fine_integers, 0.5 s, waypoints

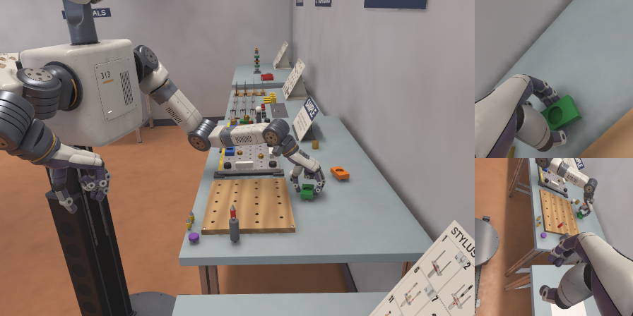R 295 -381 254, 0 1 -100, 26 97 0, 39, tips 15 20 124, 24 74 126, 6 74 125, -10 40 66, -22 39 59. L 649 213 9, 0 0 -100, -100 -6 0, 43, tips 15 -18 124, 24 -76 126, 6 -76 126, -10 -40 67, -22 -39 59. Base. Camera 792 -872 589, -31 87 -39, 95 31 -5
29475,-38136,25450,-4056,-31130,-76,3945,1516,1958,12422,2398,7413,12565,649,7393,12501,-1004,4019,6606,-2163,3949,5943,64906,21258,943,-22855,21519,-59,4326,1517,-1807,12416,2395,-7634,12574,626,-7630,12564,-986,-4029,6653,-2153,-3945,5927,0,0,0

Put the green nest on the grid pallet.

29483,-38129,25448,-4055,-31128,-76,3950,1530,1947,12424,2326,7407,12566,656,7449,12490,-1006,4023,6621,-2145,3973,5914,64913,21276,962,-22858,21515,-57,2239,1514,-2523,12403,2363,-7230,12519,628,-7257,12511,-986,-4030,6555,-2052,-3946,5927,1,0,0
